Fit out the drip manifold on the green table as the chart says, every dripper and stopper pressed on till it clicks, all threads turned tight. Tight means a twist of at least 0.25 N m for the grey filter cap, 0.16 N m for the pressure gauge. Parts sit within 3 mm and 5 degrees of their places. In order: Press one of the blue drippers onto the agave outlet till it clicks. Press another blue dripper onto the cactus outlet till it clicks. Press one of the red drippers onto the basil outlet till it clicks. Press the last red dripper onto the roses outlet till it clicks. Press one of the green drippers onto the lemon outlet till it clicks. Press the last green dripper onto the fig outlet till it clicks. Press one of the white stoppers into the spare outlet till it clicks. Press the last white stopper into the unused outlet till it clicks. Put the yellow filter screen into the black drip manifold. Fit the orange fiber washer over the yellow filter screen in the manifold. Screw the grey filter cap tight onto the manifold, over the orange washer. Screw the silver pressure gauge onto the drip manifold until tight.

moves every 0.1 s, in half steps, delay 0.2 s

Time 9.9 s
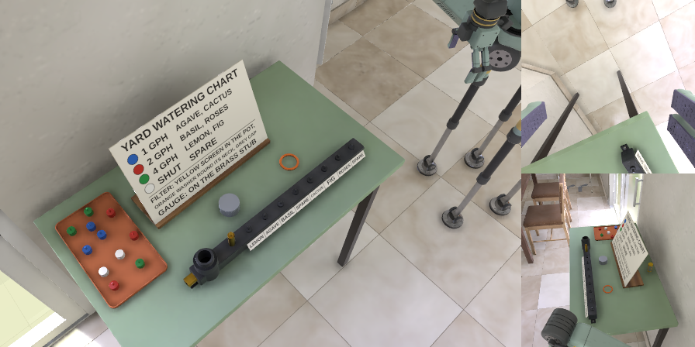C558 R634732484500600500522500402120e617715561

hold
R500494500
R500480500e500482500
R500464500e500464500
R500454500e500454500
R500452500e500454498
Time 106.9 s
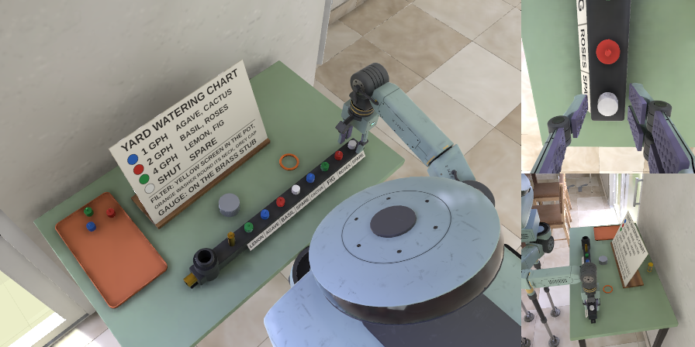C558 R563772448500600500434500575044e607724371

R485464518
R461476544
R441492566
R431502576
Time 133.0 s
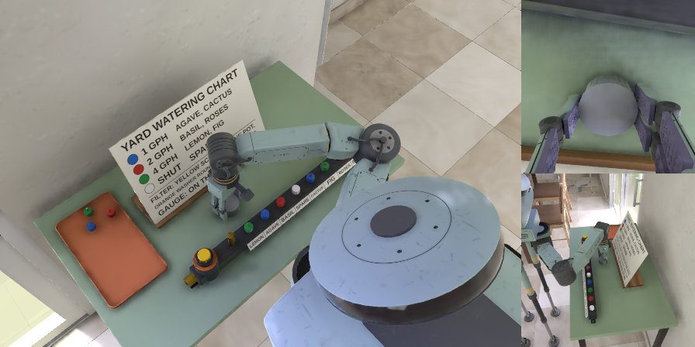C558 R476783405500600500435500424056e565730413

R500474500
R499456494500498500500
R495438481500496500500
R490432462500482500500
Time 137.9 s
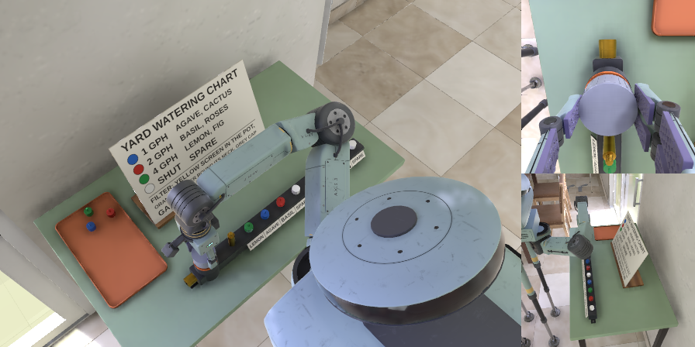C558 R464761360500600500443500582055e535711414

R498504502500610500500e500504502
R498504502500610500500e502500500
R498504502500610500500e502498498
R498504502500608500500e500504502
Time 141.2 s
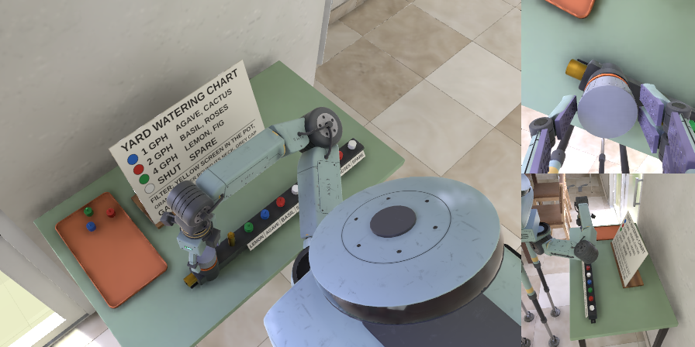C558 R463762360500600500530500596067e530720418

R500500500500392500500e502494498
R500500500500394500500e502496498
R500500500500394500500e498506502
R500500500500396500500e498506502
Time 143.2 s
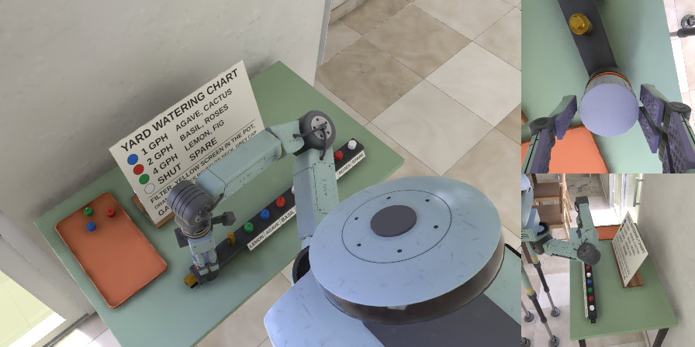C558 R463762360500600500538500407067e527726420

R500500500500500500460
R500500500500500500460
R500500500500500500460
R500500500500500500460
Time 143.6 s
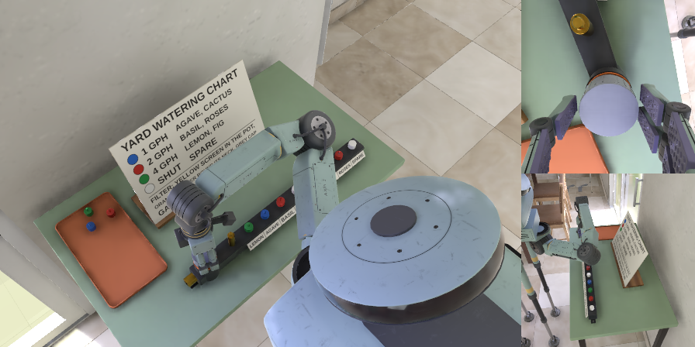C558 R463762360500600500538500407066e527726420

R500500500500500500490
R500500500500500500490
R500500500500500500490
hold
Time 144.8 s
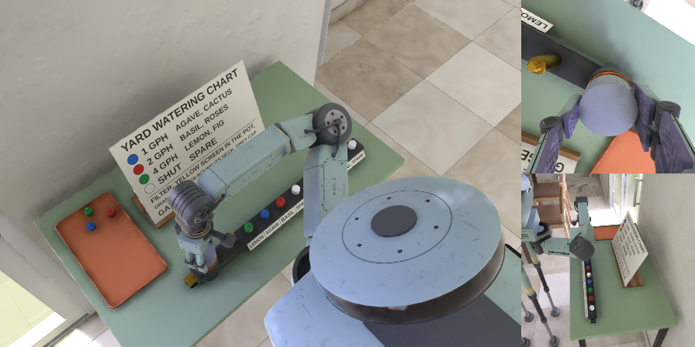C558 R464762360500600500456500410055e534712415

R498502500500606500500e498504502
R498502500500606500500e500498500
R498502500500604500500e498498500
R498502502500606500500e495506503
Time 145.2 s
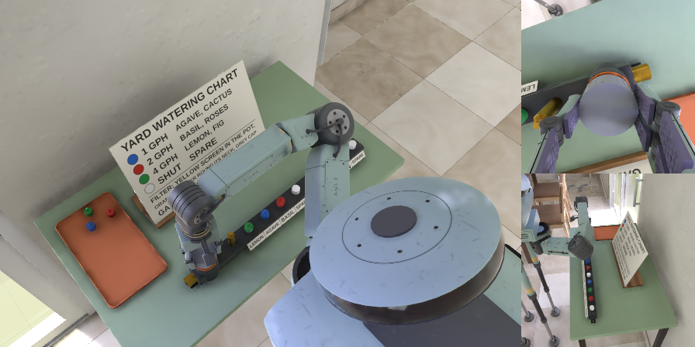C558 R464762360500600500405500469055e535712415

R498502502500606500500e497506504
R498502502500604500500e500500500
R498502502500608500500e500500500
R498502502500606500500e497506504
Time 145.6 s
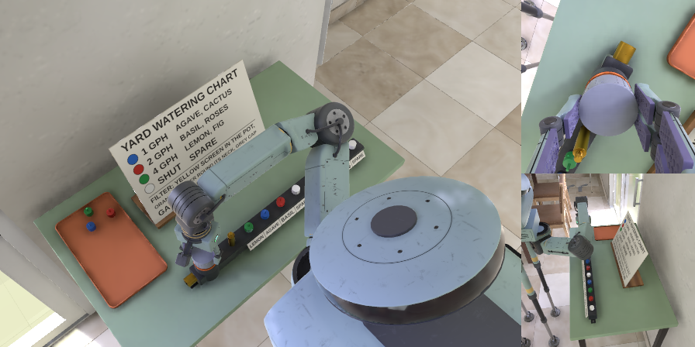C558 R464762360500600500411500546055e535712415

R498502502500606500500e502494498
R498502502500606500500e505492497
R498502502500604500500e500500500
R498502502500604500500e500504502
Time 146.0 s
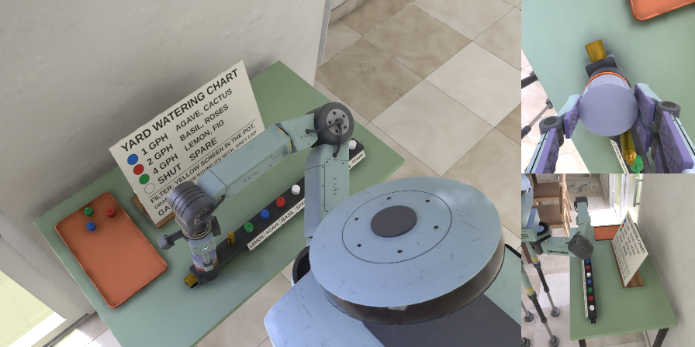C558 R464762360500600500473500596055e535711414

R498502502500604500500e500502502
R498502502500606500500e502502502
R498502502500606500500e499506504
R500502502500606500500e500504502
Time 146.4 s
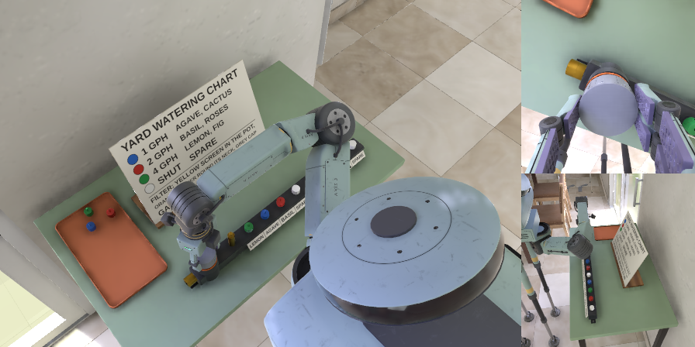C558 R464762360500600500550500587055e535710414

R500502502500604502500e504502501
R500502502500604500500e502502500
R500502502500606500500e509486493
R500502502500608500500e509486493
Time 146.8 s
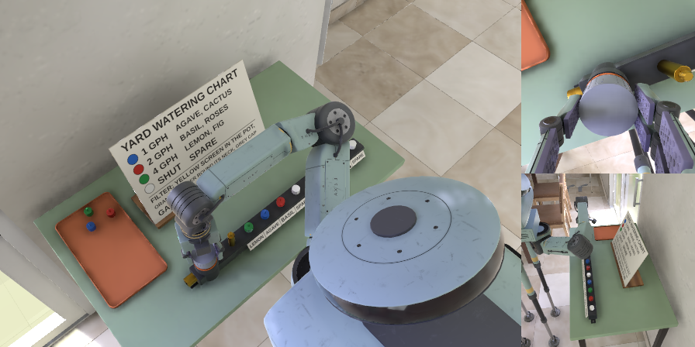C558 R463762360500600500597500523055e535710414

R500502502500582500500
R500502502500538500500e505492495
hold
hold
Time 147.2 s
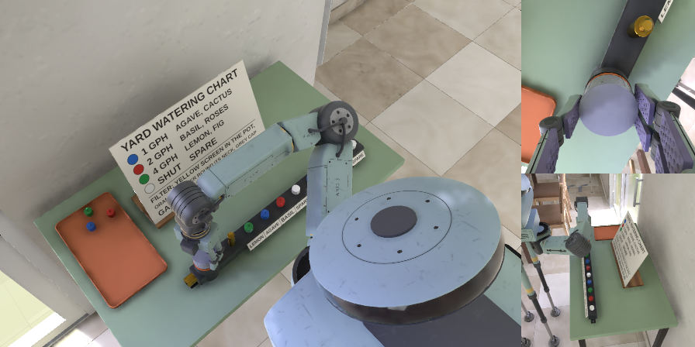C558 R463763360500600500588500453055e537707413

hold
R500502502500498500512
hold
hold
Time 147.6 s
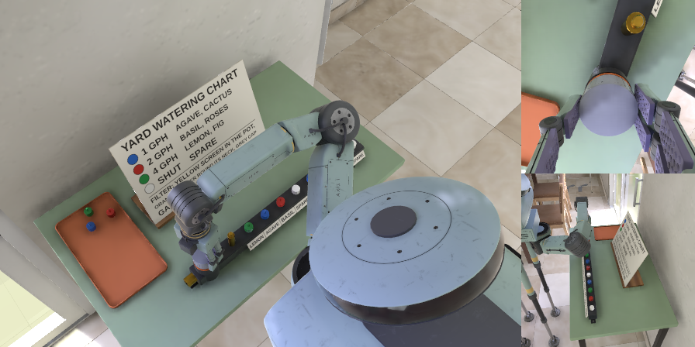C558 R463763360500600500586500448055e537707412

hold
R500500498500476500500
R500500500500434502500
R500500500500404502500e469564528
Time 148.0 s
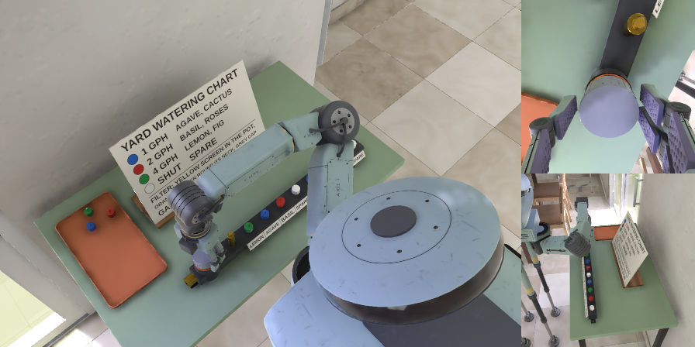C558 R463763360500600500586499449068e537707413

R500500500500394500500
R498500500502392500500e475538514
R500500500502394500500e491510503
R502500500500396500500e496506501
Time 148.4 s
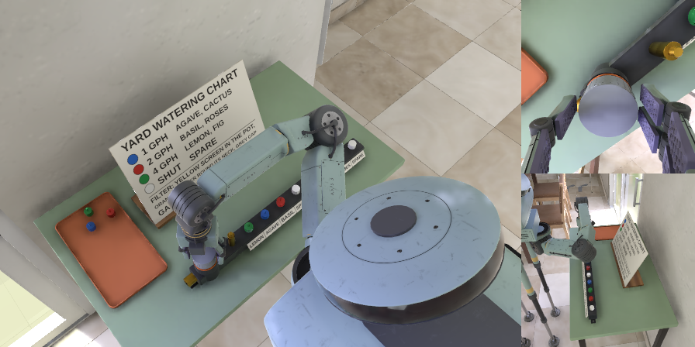C558 R464763360500600499600500510067e531719418

R500500500500394500500e498504502
R498500500500396500500e498500500
R500500498500394500500e498500500
R500500500500392500500e500498500
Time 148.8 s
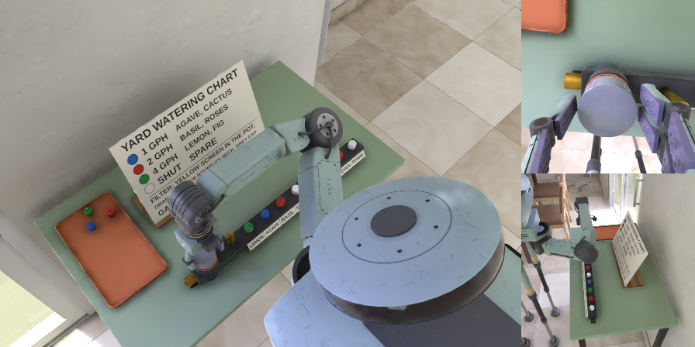C558 R463763360500600500561500579067e530721418

R500500500500394500500e504492499
R500500500500394500500e504494499
R500500500500394500500e500502500
R500500500500392500500e502500500
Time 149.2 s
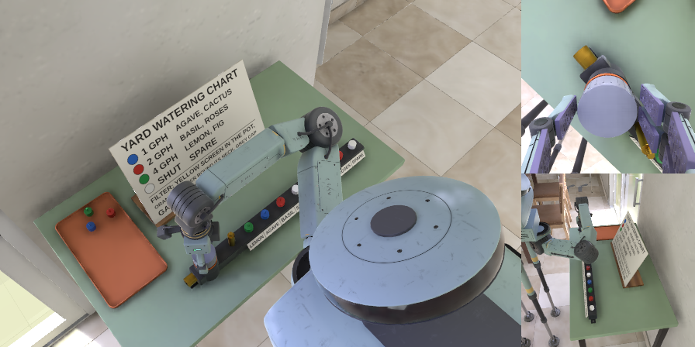C558 R463763360500600500485500599067e530720418

R500500500500394500500e500504502
R500500500500392500500e497508504
R500500500500394500500e500502502
R500500500500396500500e504492499
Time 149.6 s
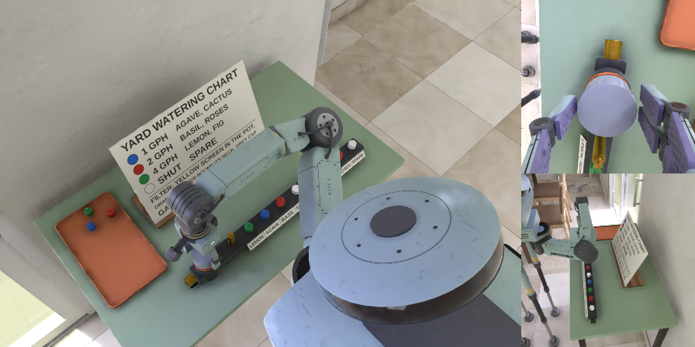C558 R463763360500600500418500557067e530721418

R500500500500396500500e504494499
R500500500500394500500e500500500
R500500500500392500500e502498500
R500500500500392500500e498504502
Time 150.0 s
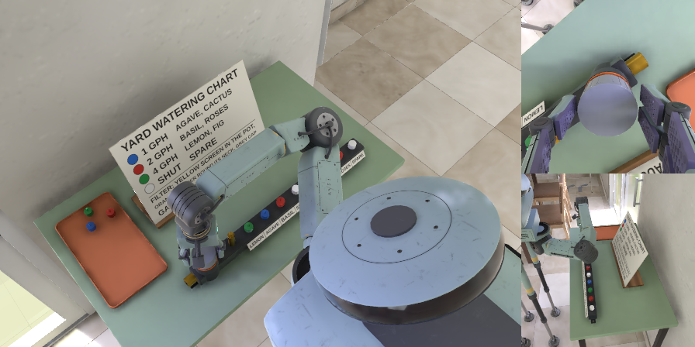C558 R463763360500600500402500481067e530720418

R500500500500396500500e495510503
R500500500500396500500e500500500
R500500500500392500500e505490497
R500500500500394500500e495510503
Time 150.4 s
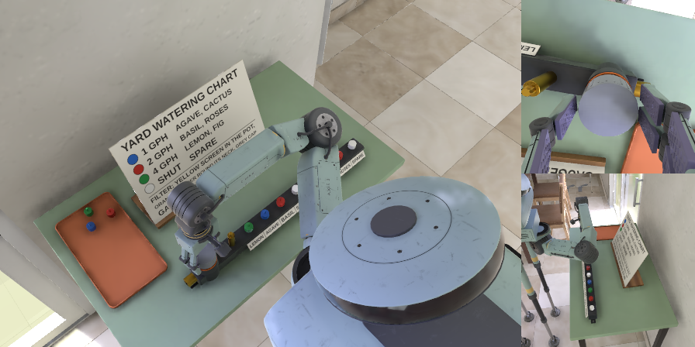C558 R463763360500600500446500416067e529721418

R500500500500394500500
R500500500500416500500
R500502500500460500500
hold
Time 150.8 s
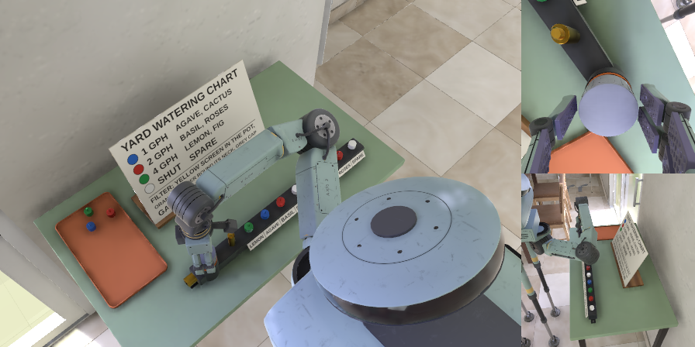C558 R463763360500600500524500403067e527725419

R500500500
hold
R500500500500500500460
R500500500500500500460
R500500500500500500460
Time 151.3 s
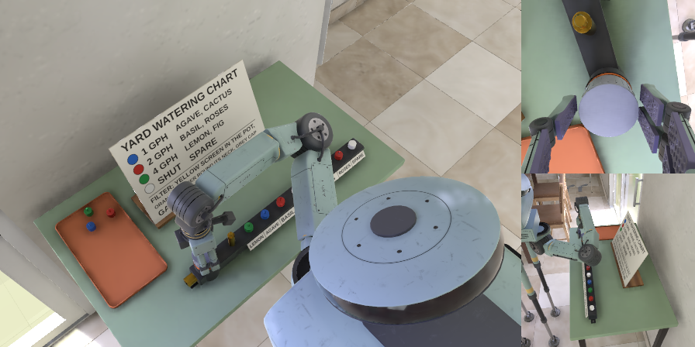C558 R463763360500600500541500409067e525728420

R500500500500500500460
R500500500500500500460
R500500500500502500490
R500500500500502500490
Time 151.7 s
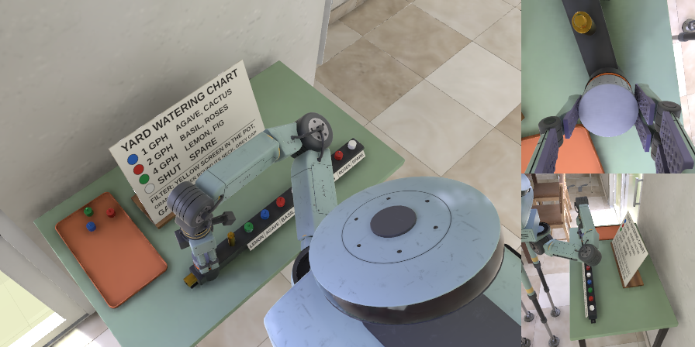C558 R463763360500600500541500409056e525728420

R500500500500500500490
R500500500500524500500e513480496
R500502500500566500500
R500502500500594500500
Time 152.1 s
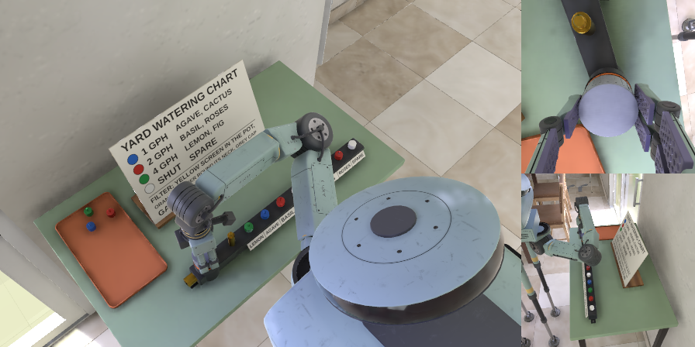C558 R463763360500600500541500409055e525728420

R500502500500604500500e536436479
R500502500500608500500
R500502500500604500500e519462485
R498502502500606500500e505486493
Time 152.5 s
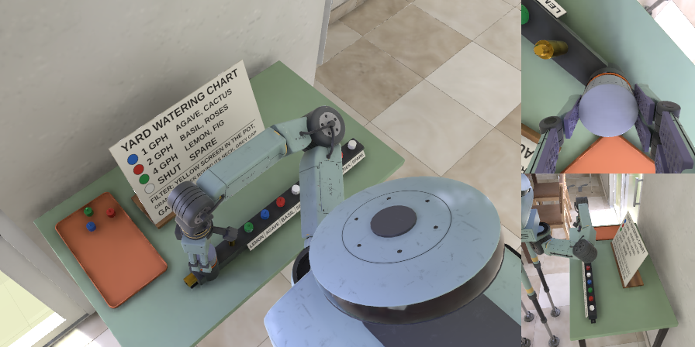C558 R464763360500600500478500402055e532717417

R498502500500604500500e503494496
R498502500500604500500e498500500
R498502502500604500500e495506503
R498502502500606500500e496504501
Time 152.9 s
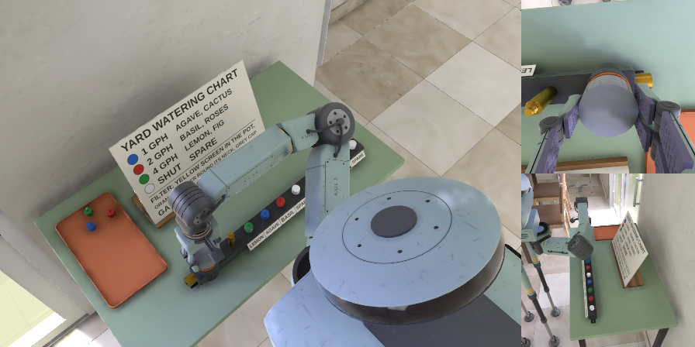C558 R464763360500600500414500448055e535711414

R498502502500608500500e500500500
R498502502500606500500e498500500
R498502502500608500500e495506503
R498502502500604500500e497506504
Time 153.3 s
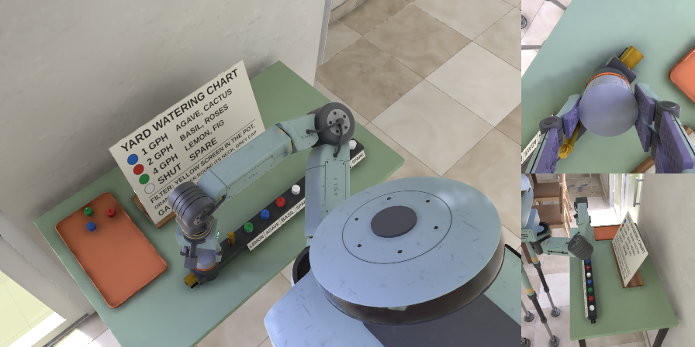C558 R464763360500600500403500525055e535711415

R498502502500606500500e500500500
R498502502500604500500e498500500
R498502502498604500500e497508504
R498502502498606500500e497508504
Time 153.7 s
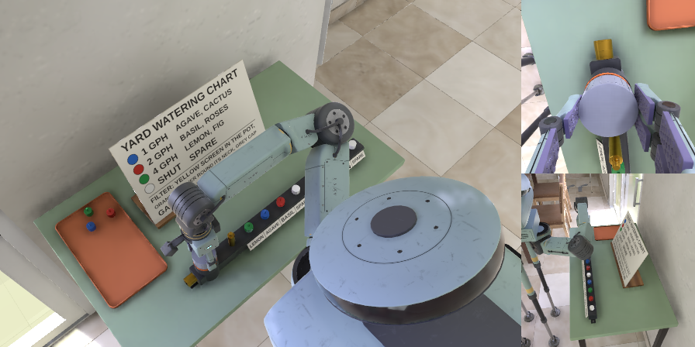C558 R464763360500600500452500588055e535711415

R498502502498606500500e502498498
R498502502500604500500e504498501
R498502502500606500500e502502502
R500502502500606500500e502500500
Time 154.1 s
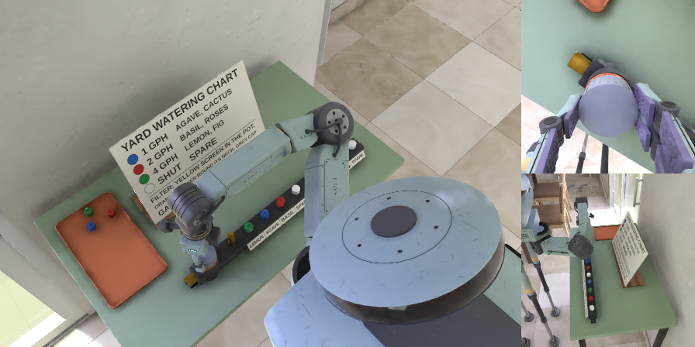C558 R464763360500600500530500595055e535711414

R500502502500604500500e502502500
R500502502500604500500e500506502
R500502502500608500500e500504502
R500502502500606500500e504496499
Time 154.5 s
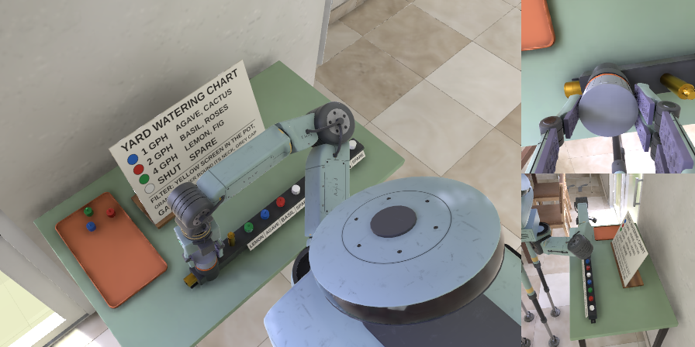C558 R464763360500600500590500545055e535711414

R500502502500606500500
R500502502500584500500e519462481
R500502502500542500500
hold
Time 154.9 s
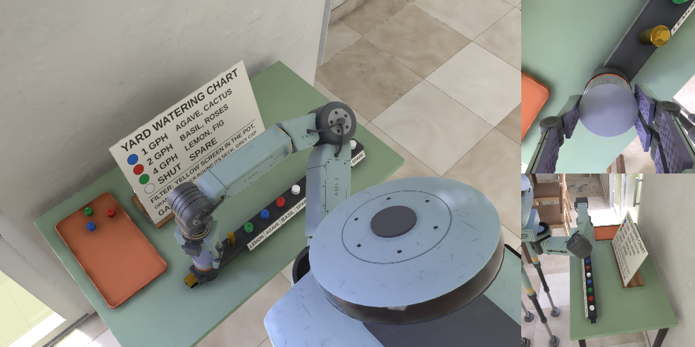C558 R463763360500600500594500467055e536708413

hold
R500502502500498500512
hold
hold
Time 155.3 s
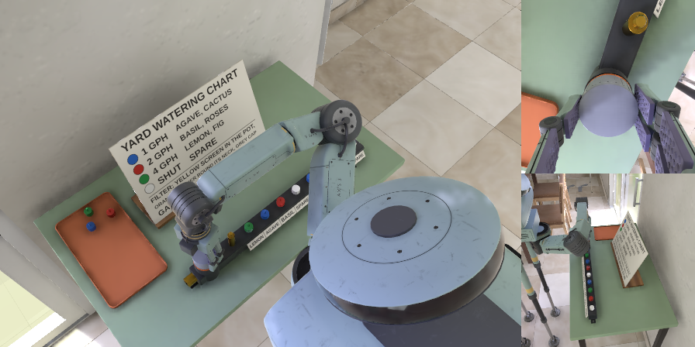C558 R463763360500600500586500450055e537705412

hold
R500498498500492500500
R500498500500456500500
R498500500500416502500
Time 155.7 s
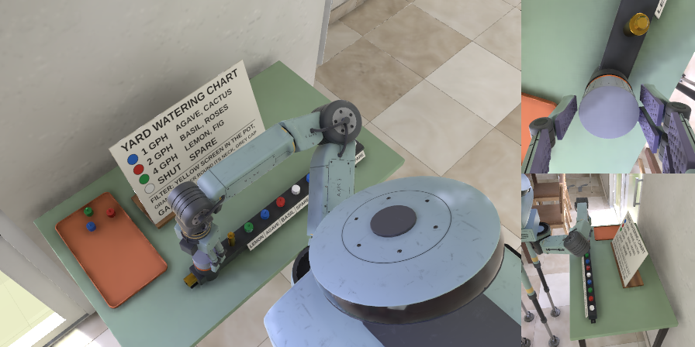C558 R463764360500600500587500450067e538705412

R498502500500396500500e469566531
R500502500500392500500
R500500500500394500500e477544517
R500500500502396500500e489516506
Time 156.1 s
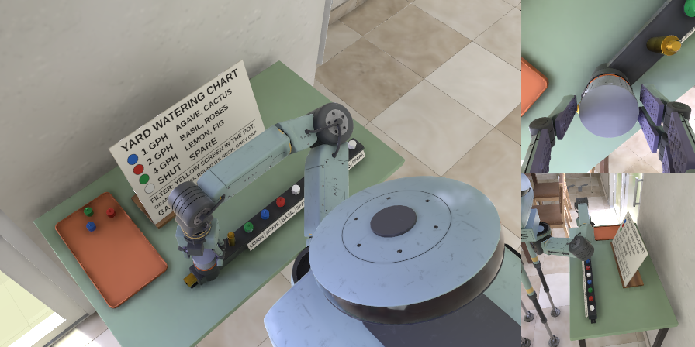C558 R463764360500600500600500501067e533715416

R500500500502392500500e496504501
R500500500500396500500e498502500
R500500500500394500500e498504502
R500500498500396500500e500498500
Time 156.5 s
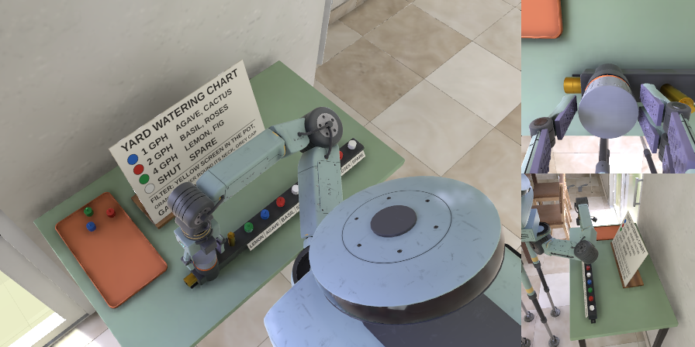C558 R463764360500600500568500573067e530721418

R500500498500394500500e504494499
R500500500500394500500e505492497
R500500502500392500500e498506502
R502500500500394500500e498506502
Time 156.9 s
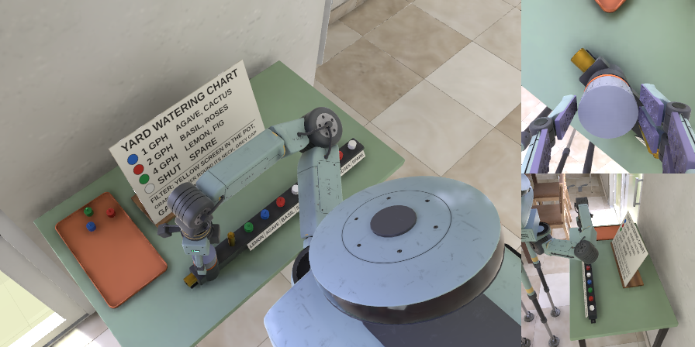C558 R463764360500600500494500600067e530721418

R500500500500394500500e502498500
R500500500500396500500e500500500
R500500500500396500500e500500500
R500500500500394500500e504494499
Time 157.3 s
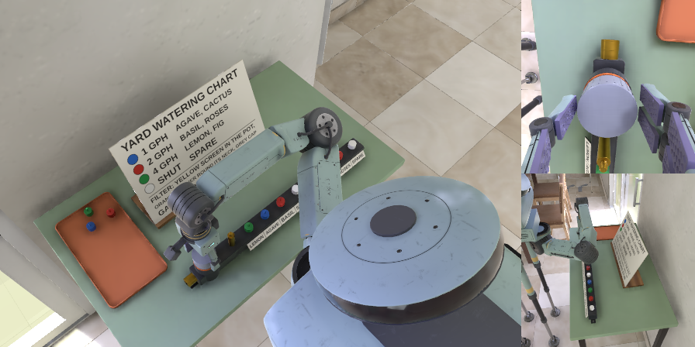C558 R463764360500600500423500564067e530721418

R500500500500392500500e498504502
R500500500500394500500e496506501
R500500500500396500500e502496498
R500500500500400500500e502496498
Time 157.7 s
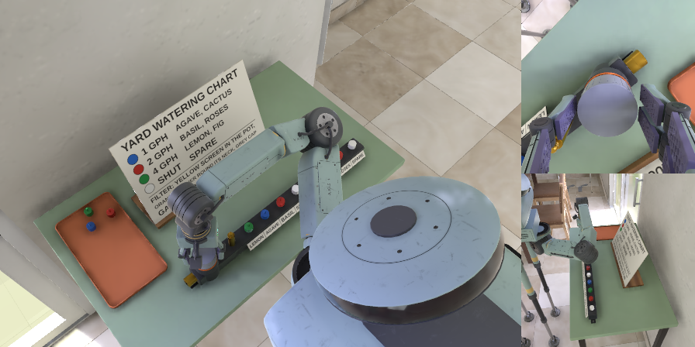C558 R463764360500600500401500488067e530721418

R500500500500438500500
R500500500500478500500e500498500
hold
hold
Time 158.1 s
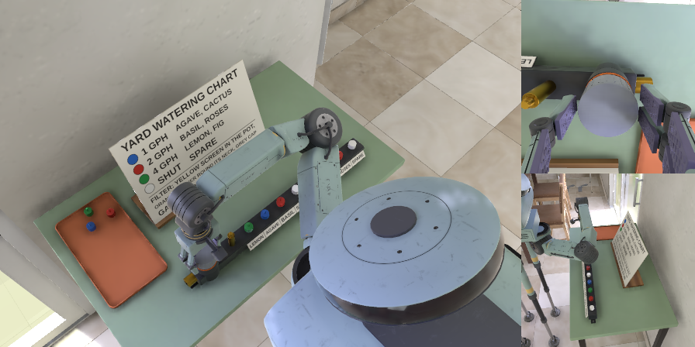C558 R463764360500600500429500430067e530722418

R500500500500500500460
R500500500500500500460
R500500500500500500460
R500500500500500500460
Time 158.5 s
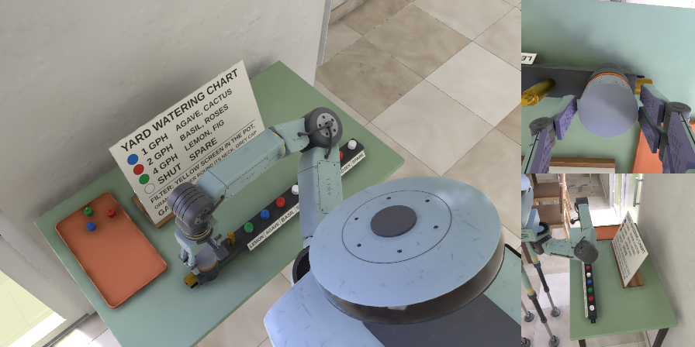C558 R463764360500600500430500429067e530721418

R500500500500500500460
R500500500500500500490
R500500500500500500490
R500500500500500500490
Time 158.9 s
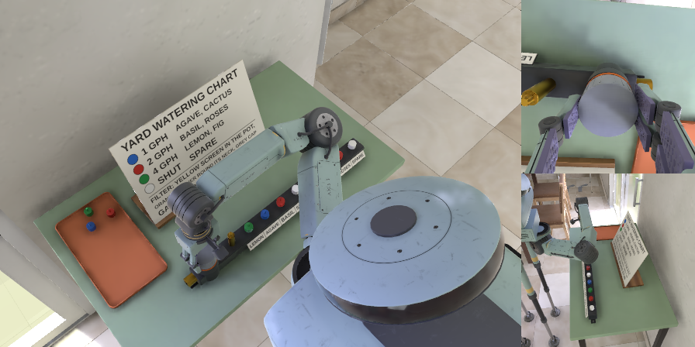C558 R463764360500600500430500429056e530721418

R500500500500508500500
R500502500500544500500
R500502500500580500500
R500502500500596500500
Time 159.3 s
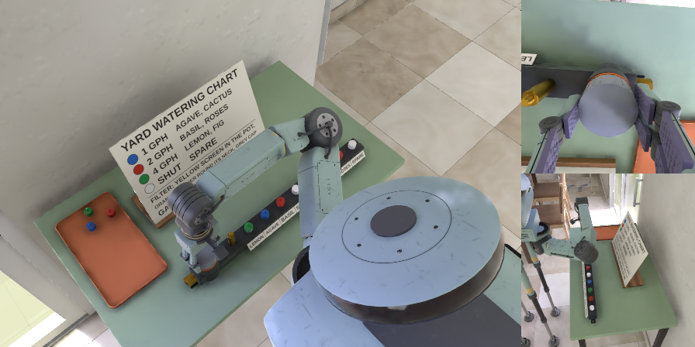C558 R463764360500600500428500430055e530721418

R500502500500600500500e514472488
R500502500500600500500e503494496
R498502500500600500500e500498498
R498502500500602500500e500500500
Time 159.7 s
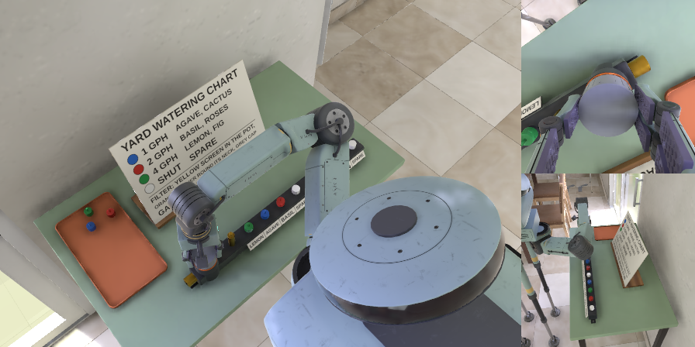C558 R464764360500600500400500492055e535712415

R498502500500600500500e495510505
R498502500500582500500e498502502
R498502500500562500500e498502502
R498502500500542500500e493512505
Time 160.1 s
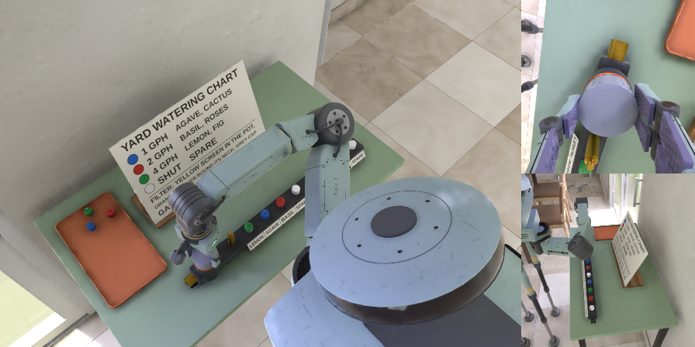C558 R464764360500600500422500563055e535712415

R498502502500526500500
R498502502500514500500
hold
hold
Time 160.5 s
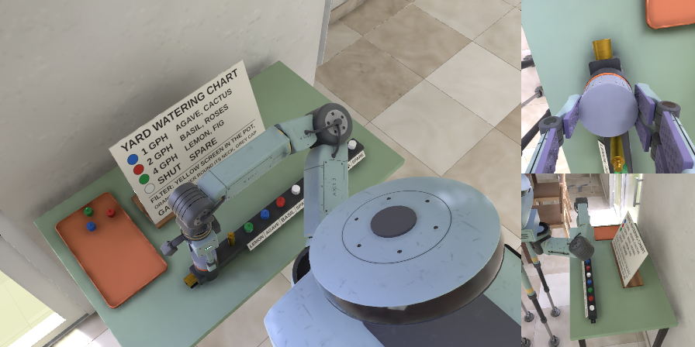C558 R464764360500600500447500585055e534713415

R498502502500506500510
hold
hold
hold
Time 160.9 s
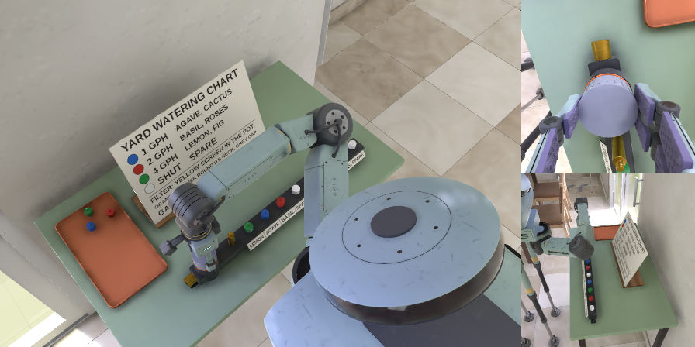C558 R463764360500600500449500586056e534713415

R502488500
R500470500
R493448503
R482428509
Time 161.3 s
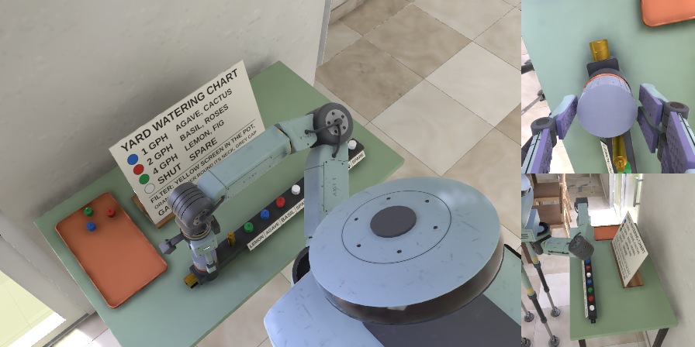C558 R463763360500600500450500587066e534712415

R460428520500498500500
R434446534500496500500
R414474545500494500500
R405500548500492500500
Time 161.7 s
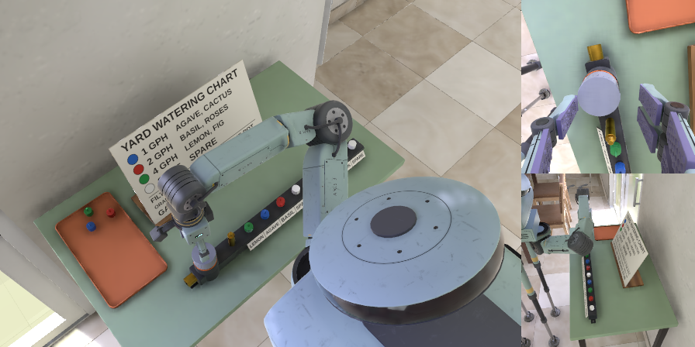C558 R459749362500600500450500587066e532707413

R405512550500492500500
R403516551502492500500
R405518550502492502500
R403518549502492502500
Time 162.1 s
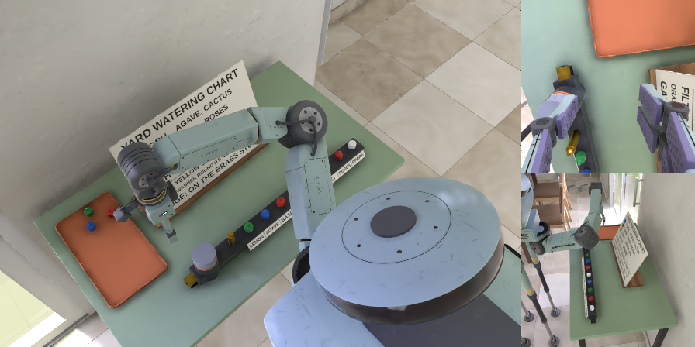C558 R439747372501600499445501584066e517707412

R403518551502492502500
R405518550502492502500
R406518554502492502500
R409518560502492502500
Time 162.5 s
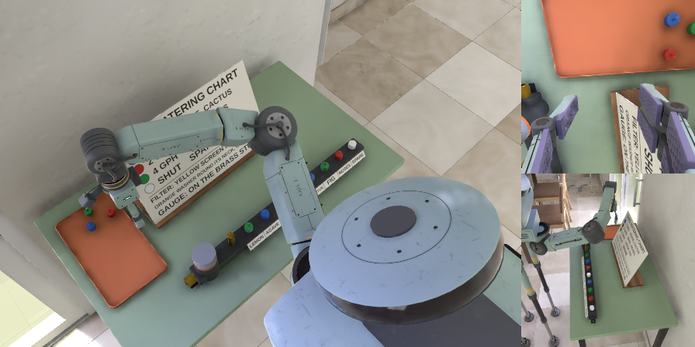C558 R418750383501600499441501580066e501711410

R418518570502492502500
R429518580502492502500
R444518584502494502500
R462516583
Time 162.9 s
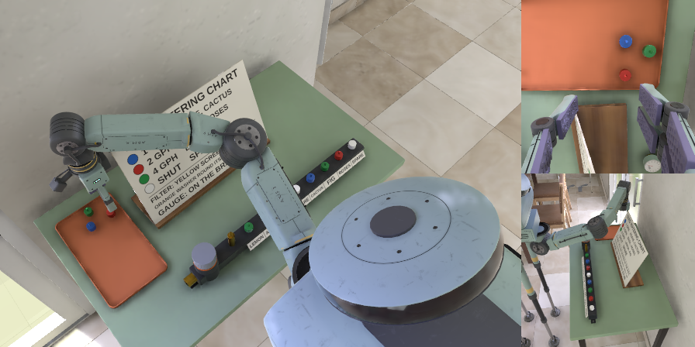C558 R399754396501600499436502577066e485715404

R476510573504498503500
R488508553
R495506532
R497504516
